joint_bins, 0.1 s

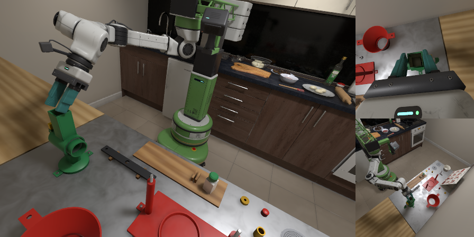R joints 38 94 -79 71 -111 67 34, 1048 9 253, 65 2 -76, 4 -100 0, 41. Torso joints 383. Base. Camera 1241 504 547, -74 -38 -56, -53 83 14

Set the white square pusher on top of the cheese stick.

128 130 129 127 130 130 127 112 128 128 128 128
